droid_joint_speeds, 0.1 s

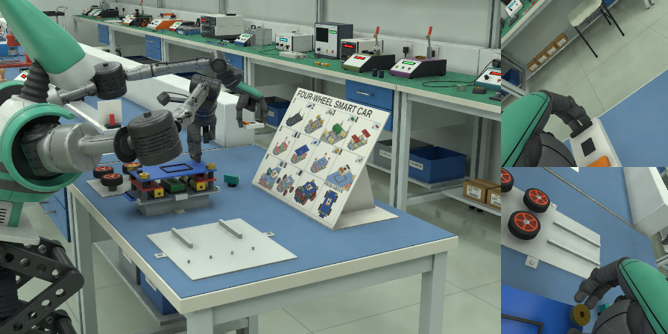R joints 127 58 -94 111 117 -64 -24, 500 -106 114, 0 -1 -100, 26 97 -1, 29, tips 15 25 124, 24 69 125, 6 69 125, -10 40 64, -21 39 59. L joints 123 16 -101 38 89 -63 25, 797 163 122, 0 1 -100, -100 -1 0, 59, tips 15 -10 124, 24 -84 126, 7 -84 125, -10 -42 56, -22 -42 51. Torso joints 110. Base. Camera -175 -1779 583, 43 86 -27, 89 -45 -1

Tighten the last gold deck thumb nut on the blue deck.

[-0.39, -0.72, 0.30, -1.00, 0.64, -1.26, -2.16, 0.70, 0.000, 0.000, 0.000, 0.000, 0.000, 0.000, 0.000, 0.000, 0.000, 0.000, -0.001, 0.013, 0.000, 0.000, 0.000, -0.04, -0.01, 0.00, -0.03, 0.00, 0.02, -0.01, 0.54, 0.000, 0.000, 0.000, 0.000, 0.000, 0.000, 0.000, 0.000, 0.000, 0.000, 0.000, 0.000, 0.000, 0.000, 0.000, 0.009, 0.000, 0.000, 0.00]
